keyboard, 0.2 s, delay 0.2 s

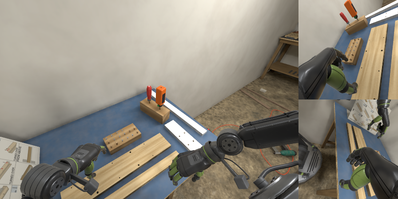R 129 547 212, -4 100 -3, -99 -4 -12, 55, tips 15 12 124, 21 82 125, 4 81 125, -12 82 122, -27 84 109. L -191 519 263, 4 98 18, -24 19 -95, 47, tips 15 -5 122, 15 -90 126, 6 -44 75, -10 -40 67, -21 -39 60. Base. Camera 1448, 0 63 78, 100 0 0

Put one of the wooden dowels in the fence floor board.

L> d4 f10 w39 k4 e5 j1 x24 thumb 1 -8 0 index 2 7 -3
